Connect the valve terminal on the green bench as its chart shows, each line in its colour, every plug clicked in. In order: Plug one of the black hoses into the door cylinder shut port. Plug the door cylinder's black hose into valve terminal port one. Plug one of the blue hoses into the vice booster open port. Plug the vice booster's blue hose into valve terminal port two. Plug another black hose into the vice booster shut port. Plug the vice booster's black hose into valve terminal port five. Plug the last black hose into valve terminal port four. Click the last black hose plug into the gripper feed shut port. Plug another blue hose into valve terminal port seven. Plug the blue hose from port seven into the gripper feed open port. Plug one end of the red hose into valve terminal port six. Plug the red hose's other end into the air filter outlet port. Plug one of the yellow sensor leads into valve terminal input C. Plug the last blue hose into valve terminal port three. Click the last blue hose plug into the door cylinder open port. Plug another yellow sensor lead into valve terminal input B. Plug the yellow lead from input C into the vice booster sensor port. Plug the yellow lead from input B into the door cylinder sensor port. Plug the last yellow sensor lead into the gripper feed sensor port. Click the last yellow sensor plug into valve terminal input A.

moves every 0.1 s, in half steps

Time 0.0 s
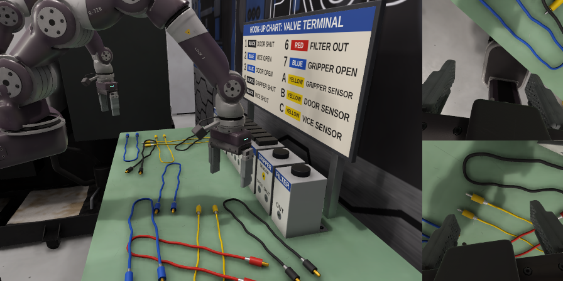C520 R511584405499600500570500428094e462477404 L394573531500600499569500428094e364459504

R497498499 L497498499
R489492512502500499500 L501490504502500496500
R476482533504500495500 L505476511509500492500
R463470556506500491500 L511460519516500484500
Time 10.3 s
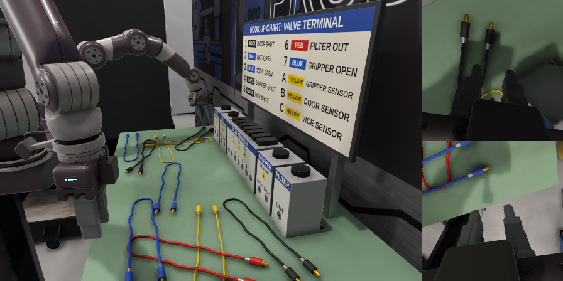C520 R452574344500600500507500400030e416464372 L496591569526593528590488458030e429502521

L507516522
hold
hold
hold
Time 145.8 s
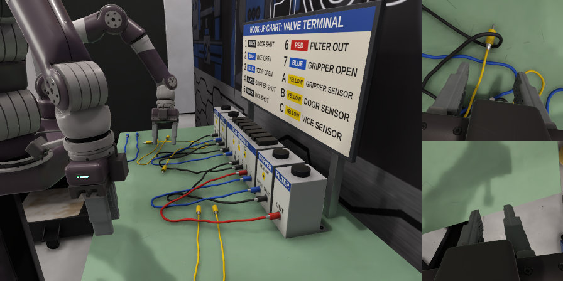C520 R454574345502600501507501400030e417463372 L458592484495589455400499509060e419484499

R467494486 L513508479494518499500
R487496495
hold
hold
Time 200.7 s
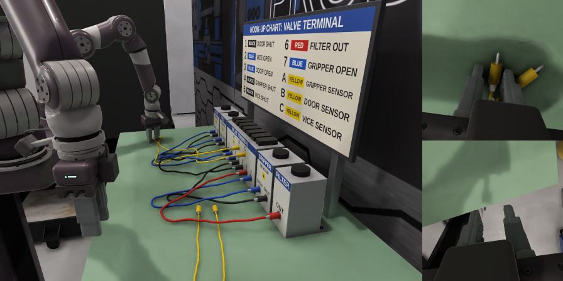C520 R452573345500600500507500400030e416463372 L433611546489598516580500560025e418490521

hold
L500502500
L500498500
L498478501500502500500
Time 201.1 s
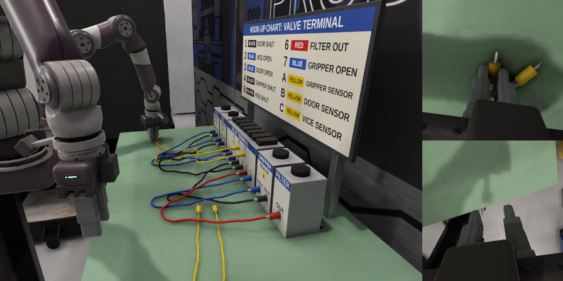C520 R452573345500600500507500400030e416463372 L434611546489598515580499560013e418490521

L500452500500506500500
L509426496500516500500
L519412489501526502500
L539416479501542502500
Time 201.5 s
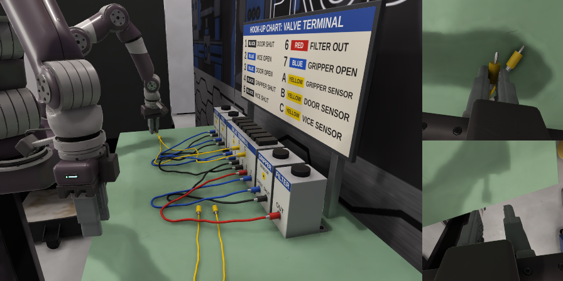C520 R452573345500600500507500400030e416463372 L436597545491598517586499551013e413480515

L556428469501554502500
L569442466500562500500
L572456464500564500500
L572468464500564500500
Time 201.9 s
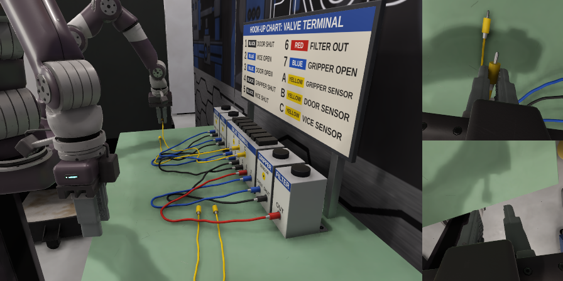C520 R452573344500600500507500400030e416463372 L449585538498598520599500510013e412474506

L574478463500566500500
L573488461500566500500
L573494461500564500500
L573496461500564500500
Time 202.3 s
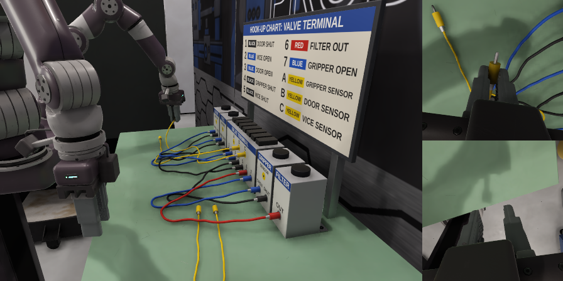C520 R452573344500600500507500400030e416463372 L465582530507598519593500464013e416475502

L571496462500566500500
L571494462499566498500
L570492460501564497500
L571492459502564499500
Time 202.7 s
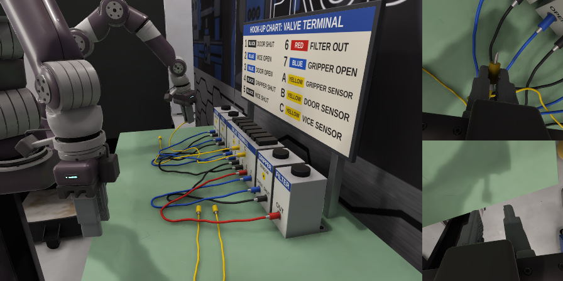C520 R452573344500600500507500400030e416463372 L480581521515598514566501425013e421478499

L574494463500564500500
L575512471499558498500
L571532481499550498500
L552542491499532498500
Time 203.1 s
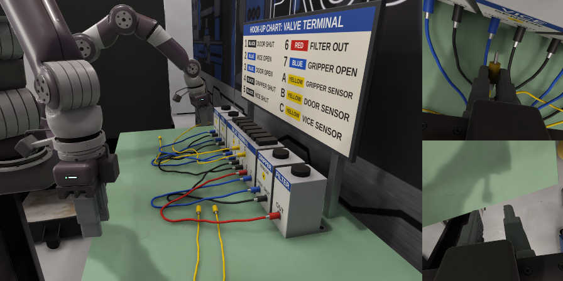C520 R452573344500600500507500400030e416463372 L496584515519598507529501404013e430486499

L532538500501516497500
L514522503
hold
L498500501
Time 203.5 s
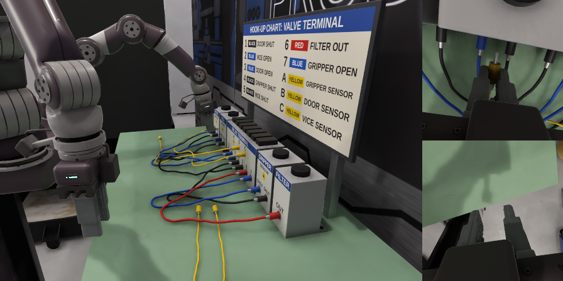C520 R452573344500600500507500400030e416463372 L501589515520598505522501403013e433492499

hold
hold
hold
hold
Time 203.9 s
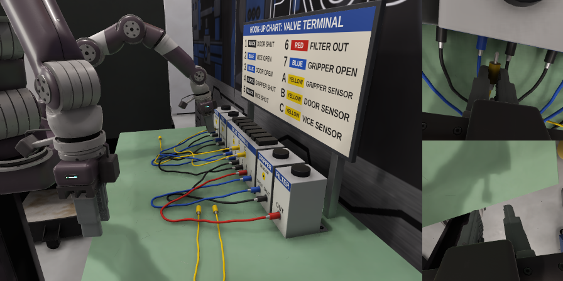C520 R452573344500600500507500400030e416463372 L501589515520598505523501403013e434492499

hold
hold
L506498501499500506500
L514496503498500511500
L514496503497500509500
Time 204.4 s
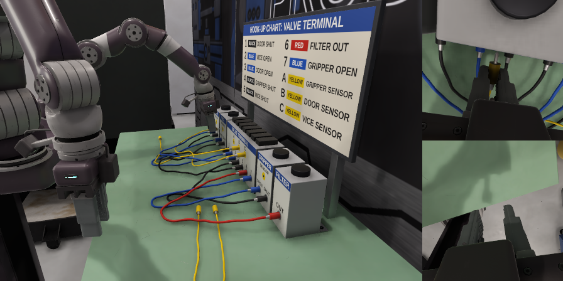C520 R452573344500600500507500400030e416463372 L503589515515599504522501403013e435494500

L508498502
L507498503
L508498504
L511498505
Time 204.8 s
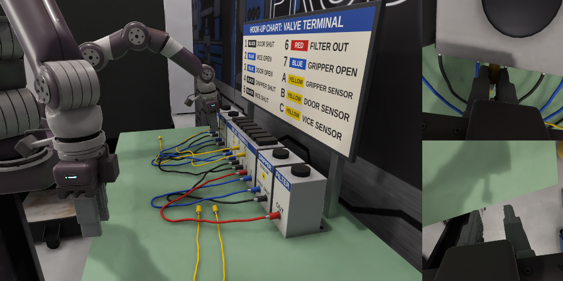C520 R452573344500600500507500400030e416463372 L505589515515599503522500403013e437497500

L512498504
L509498503
hold
hold
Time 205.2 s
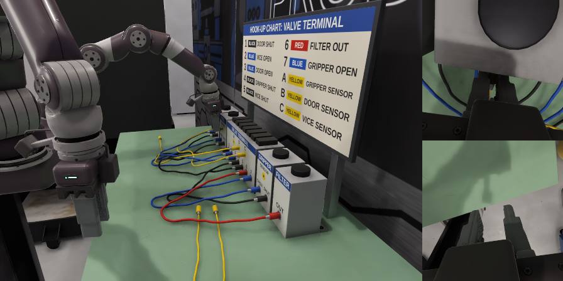C520 R452573344500600500507500400030e416463372 L506589515514599503522500402013e438499500

hold
L512498504
L521498505
L522500507
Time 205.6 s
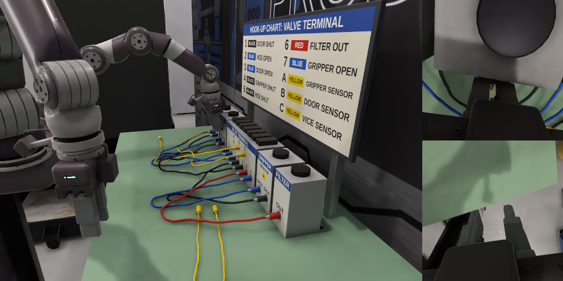C520 R451573344500600500507500400030e416463372 L507589516513599503522500402013e439501501

L522500507
hold
hold
hold
L504498502
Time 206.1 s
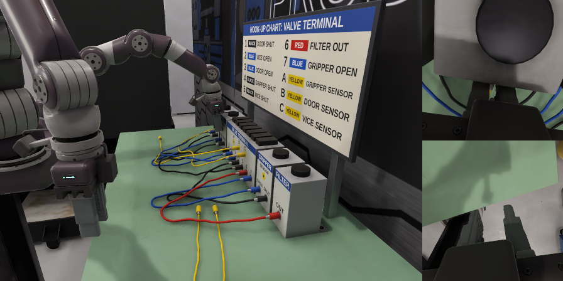C520 R451573344500600500507500400030e416463372 L508589516513599503522500402013e440503501

L496498501
hold
L498498501502500499514
hold
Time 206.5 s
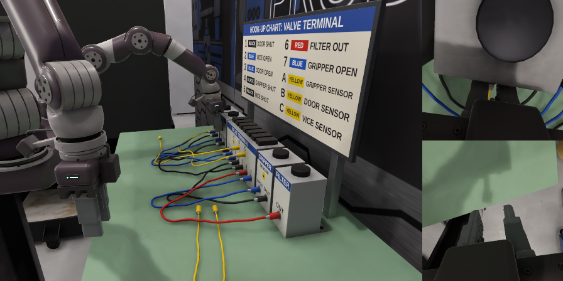C520 R452573344500600500507500400030e416463372 L508589516515599504522500402027e439501500

hold
hold
hold
hold
L478488496500496500503
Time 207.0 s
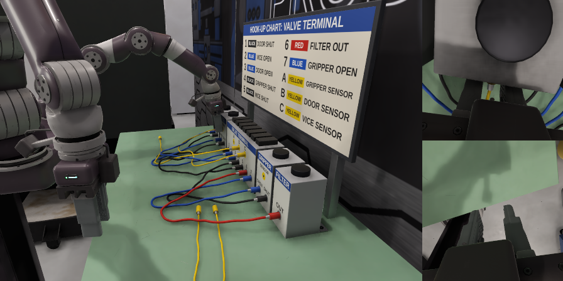C520 R452573344500600500507500400030e416463372 L508589516515599504523501403027e439501500

L451478492499492498500
L424472498499478498500
L407472512499462498500
L404480526499448498500
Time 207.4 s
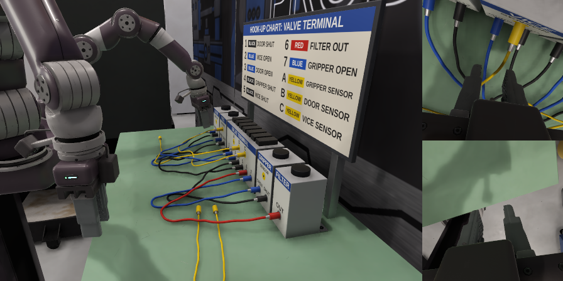C520 R452573344500600500507500400030e416463372 L492584517516598507542500409030e430487499

L408492538500438500530
L412498545500434500500
L413498546502434499500
L412500545502434499500
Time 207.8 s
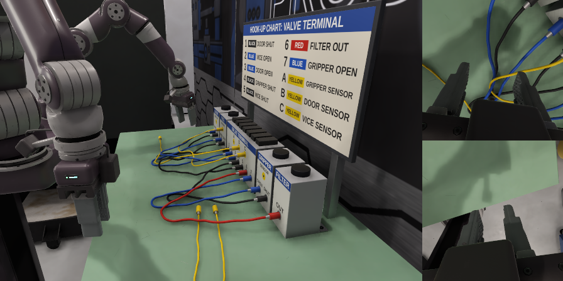C520 R452573345500600500507500400030e416463372 L474583526512598514579499438060e421478501

L412502545502432499500
L412508545502432499500
L410518546502434499500
L412532545501434502500
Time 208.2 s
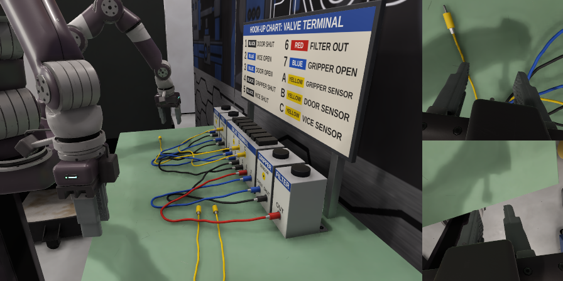C520 R452573344500600500507500400030e416463372 L456586535505598519598499482060e414475505

L414540541501436502500
L430536532503448501500
L451526524503462501500
Re500502500 L473512513501480502500e504504514
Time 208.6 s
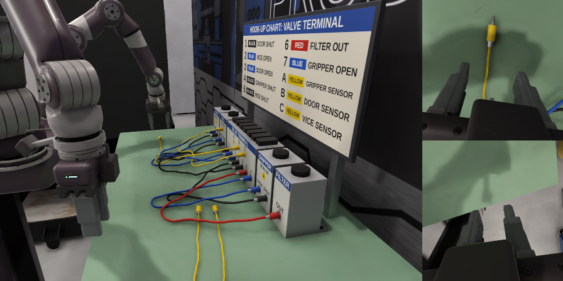C520 R452573345500600500507500400030e416463372 L443593541497598521599499516060e413478510

hold
hold
hold
L495510511500500500470
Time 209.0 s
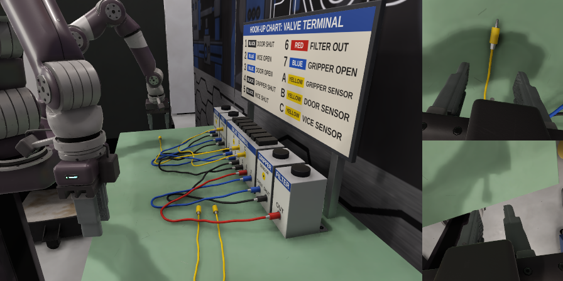C520 R452573345500600500507500400030e416463372 L443593542497598521599500517060e413477511

L491524523
L490538536502498499500
L487546542
L489554537
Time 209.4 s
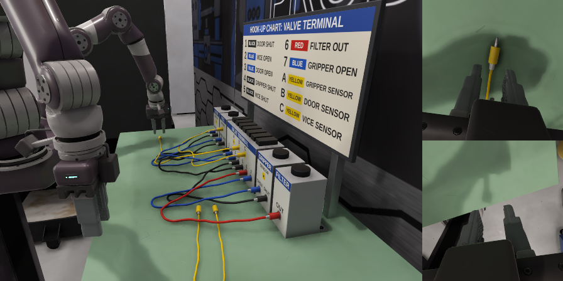C520 R452573345500600500507500400030e416463372 L441602549497598521598500518030e415483517

L492558527
L495544513
L498528504
L500514500
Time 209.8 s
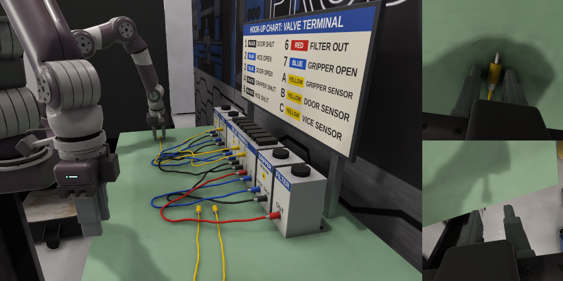C520 R452573345500600500507500400030e416463372 L440611552496598521598500518030e418491522

L499506498
hold
L499506498500498500500
hold
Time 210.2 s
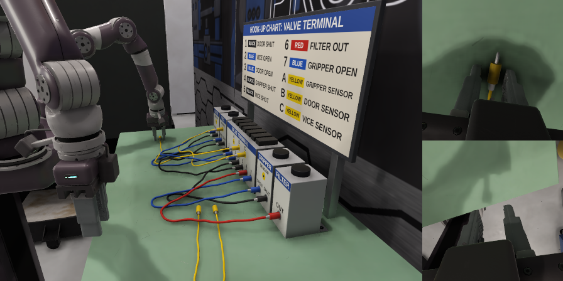C520 R452573345500600500507500400030e416463372 L440611552496597522598500519030e418492522

hold
L500504500
L500502500500500500470
hold
hold
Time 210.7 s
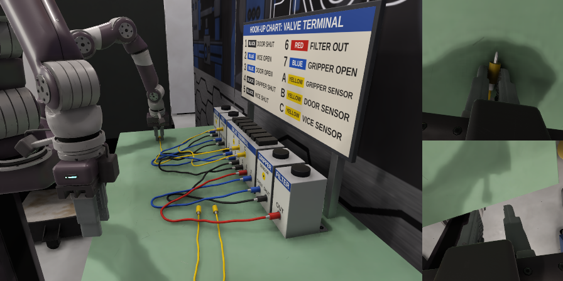C520 R452573344500600500507500400030e416463372 L440611552495597522598500519013e419492522

hold
L501498502
L501478502499502498500
L502450499501506497500
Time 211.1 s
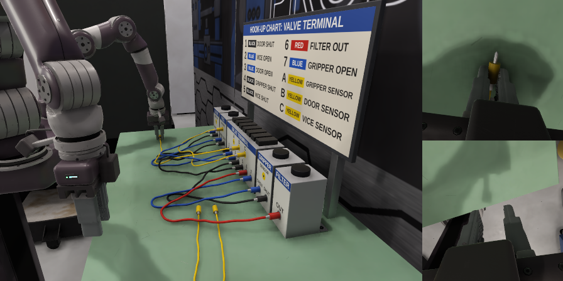C520 R452573345500600500507500400030e416463372 L441608552497598522598499518013e418491521

L508422497500514500500
L518406495501524502500
L539408490501540502500
L562422488499554503500
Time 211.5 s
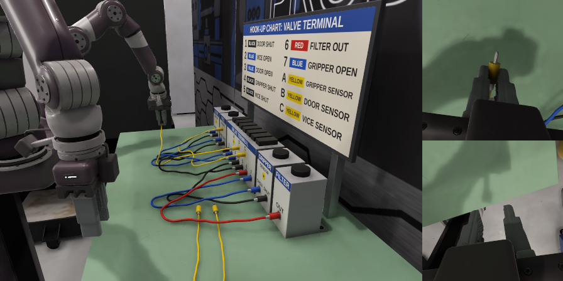C520 R452573344500600500507500400030e416463372 L447590551502597523600500495013e412478515

L575440486498562501500
L578458484498566501500
L578474484500568500500
L577486482500568500500
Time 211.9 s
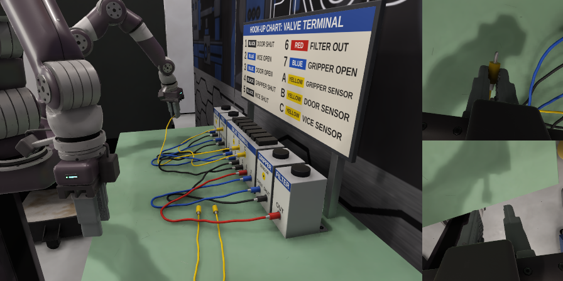C520 R452573345500600500507500400030e416463372 L461583548509598520589501455013e414476511

L577490482500568500500
L577492482500568500500
L577490482500568500500
L578492484500566500500
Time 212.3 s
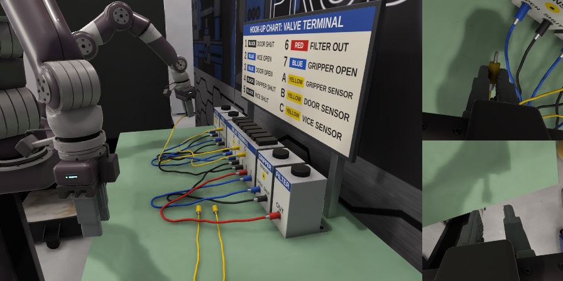C520 R452573345500600500507500400030e416463372 L480580543518598512552501414013e420481511

L579510488500560500500
L577530492500550500500
L557542498499532498500
L536540503499516498500
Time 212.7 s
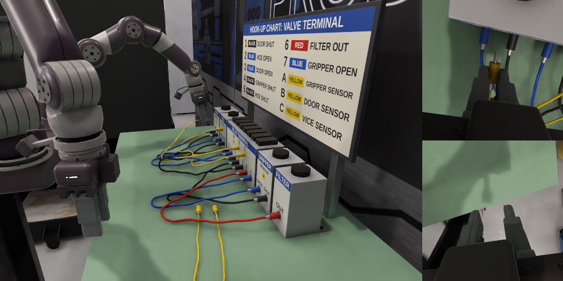C520 R452573345500600500507500400030e416463372 L494587542520598505524500403013e429492513

L514522503
L503506501
hold
hold
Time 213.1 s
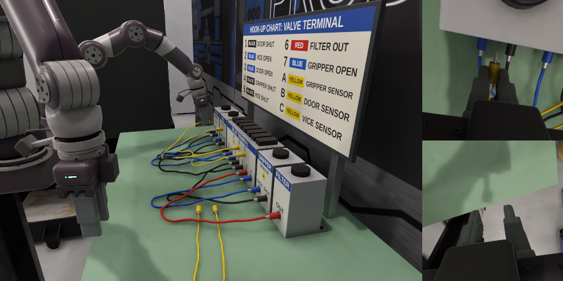C520 R452573344500600500507500400030e416463372 L495589542520598505523500403013e430495514

L504498499
L512496499
L512494499
L506498501
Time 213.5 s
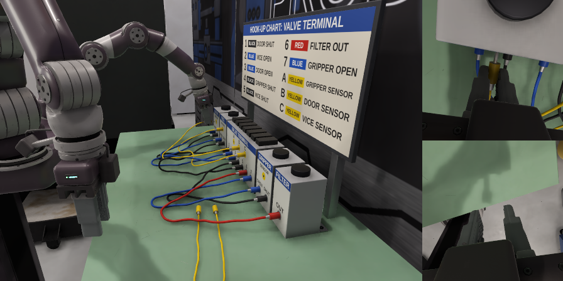C520 R452573345500600500507500400030e416463372 L497589542520598505523500403013e431496514

L507498503
L509498503
L512498504
L512498504
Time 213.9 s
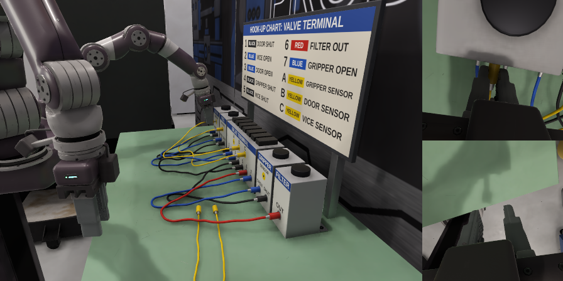C520 R452573345500600500507500400030e416463372 L500589543519598505523500403013e433498514

L508498502
L504496502
hold
hold
L512498504
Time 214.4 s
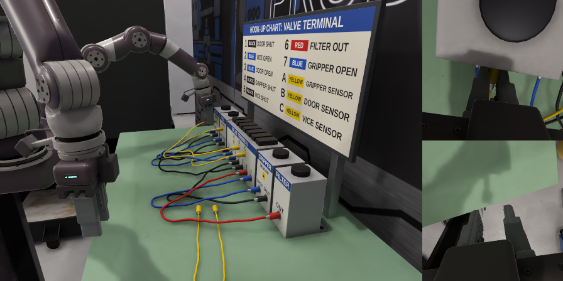C520 R452573345500600500507500400030e416463372 L500589543519598505522500403013e433500515

L522500504
L521500505
L521500505
hold
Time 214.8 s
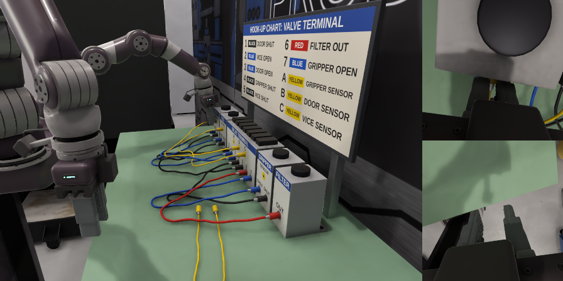C520 R451573344500600500507500400030e416463372 L502589543519598504522500403013e435503515

hold
L503500501
L494500499
L497498499501500497500
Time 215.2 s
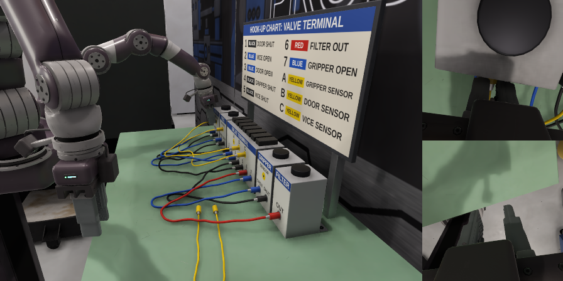C520 R452573345500600500507500400030e416463372 L502589543520598505523500403013e434502515

L499498498500500500514
hold
hold
hold
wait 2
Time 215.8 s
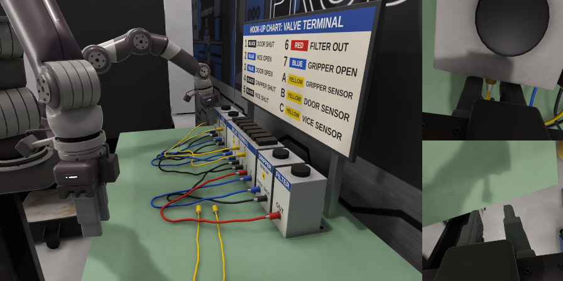C520 R452573345500600500507500400030e416463372 L503589543520598505523500403027e434501515

hold
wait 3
R514506514501486497530 L475488495500500500503
R532512534501470494500 L450478490
R549518551501454494500 L424468491498498501500
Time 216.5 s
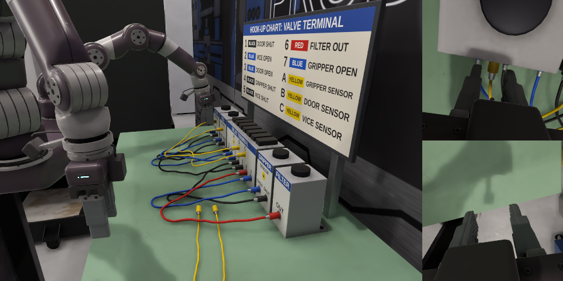C520 R455575348501600501517500401058e418463373 L498587542520598505523501403030e431496514

R561520562503442493500 L406464496498496504500
R569522570503436491500 L396466503499496506500
R570520571505436489500 L394470507498494508500
R570516571506436491500 L390476509497494509500
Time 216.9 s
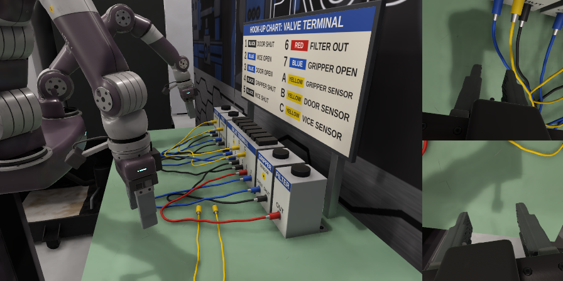C520 R469580362505600504557500418060e427467376 L478580542518598505526501403030e419481513

R570514571507436493500 L390480512497494509500
R570514571507436493500 L388484513497492509500
R568516572509436492500 L391488513498492508500
R568522572510438493500 L390494512498494508500
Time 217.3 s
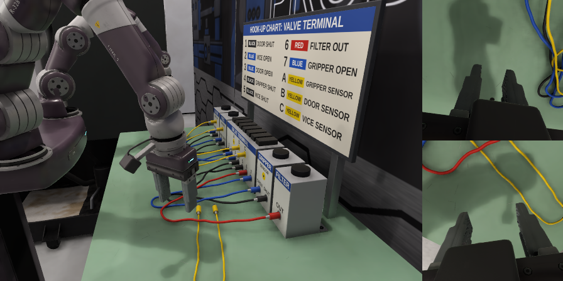C520 R483583377505599511588501452060e437472380 L455577545512599504531500405030e407472512

R567528571508438494500 L388496513497494509500
R566532569509438496500 L388496513497492509500
R562536567509442496500 L390494512498492508500
R548530554508454497500 L390492512498494508500
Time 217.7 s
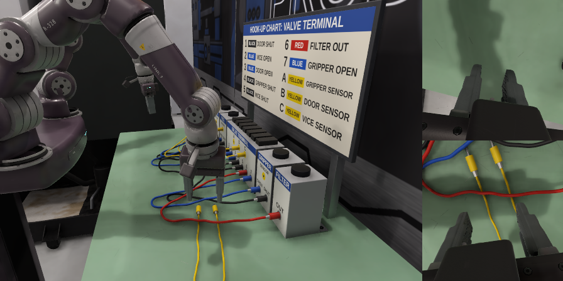C520 R497590392500598519600501494060e450483385 L432576548508600503535500406030e396467512

R532520536505468497500 L388490513497494509500
R517510518503482498500 L388488513497492509500
L391488510498492508500
L413490508497494507500
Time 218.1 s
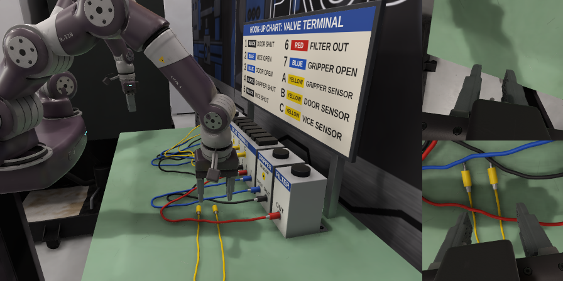C520 R502593397497598521599501510060e454488387 L410574550503600501540500408030e385463511

L438492505
L466496503
L488498501501500504500
L497498499
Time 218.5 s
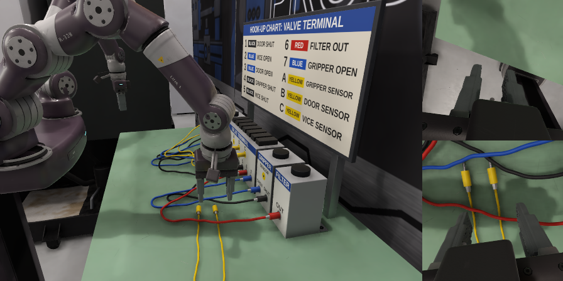C520 R502593397497598521599501510060e454488387 L402574551501600500541500409030e382462511

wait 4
R499498498
hold
hold
hold
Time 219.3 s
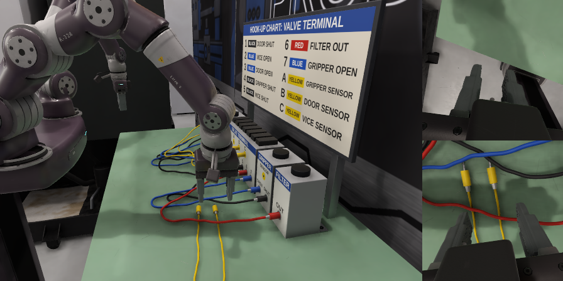C520 R502593396497598521600501510060e454488387 L402574551500600500541500409030e382462511

R499510510502500499470
R498522523
R499536534500498500500
R501546540
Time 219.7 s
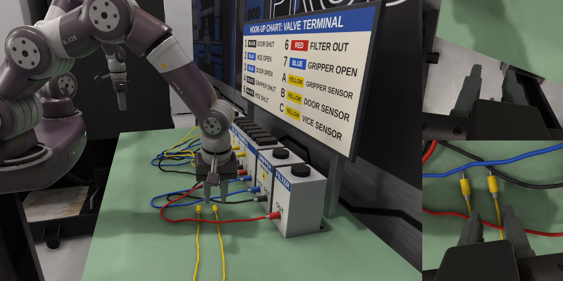C520 R502598401497598521599500511030e456491389 L402574551500600501541500409030e382462511

R500556536502498499500
R499558527
R497546514
R498528504502500499500
